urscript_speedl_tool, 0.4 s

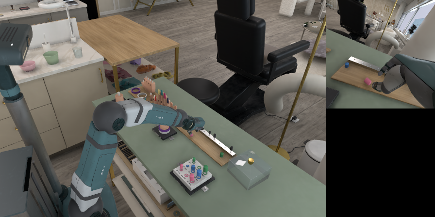R 144 813 916, -5 95 32, 91 -8 40, 13, tips 15 27 124, 15 67 125, 6 44 75. Camera 870, -1 59 81, 100 1 0

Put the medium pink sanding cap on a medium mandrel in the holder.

speedl(in_tool([0.025, -0.001, 0.009, -0.09, 0.45, 0.45]), a=5)
rq_move(220)
set_thumb([0.000, 0.000, 0.000])
set_index([0.000, 0.000, 0.000])
set_middle([0.000, 0.000, 0.000])
